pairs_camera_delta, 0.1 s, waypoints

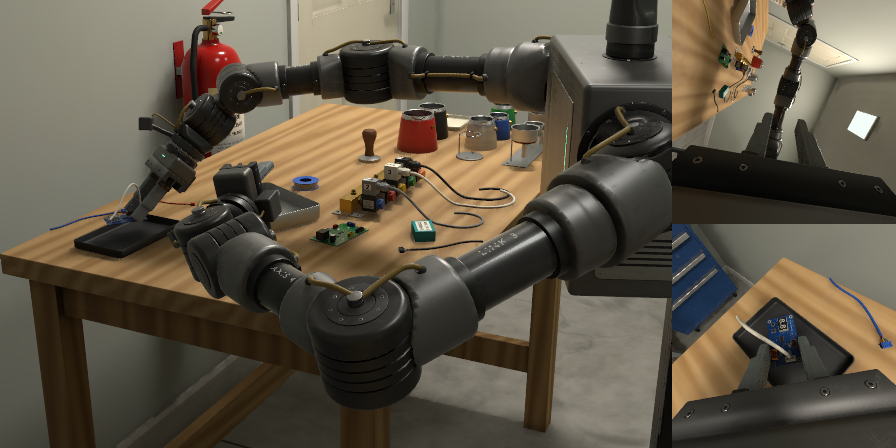R -356 -24 1757, -62 78 -4, -43 -30 85, 39. L -95 -58 1368, 26 -39 88, -18 -92 -36, 32. Base. Camera 634, -1 -94 -35

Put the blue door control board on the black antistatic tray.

R: position x=+0 y=+6 z=+0 grip=-39 | L: position x=-1 y=+0 z=+1 rotation rx=-0.5 ry=-0.5 rz=+0.0 | base forward=+0 left=+0 turn_left=+0.0
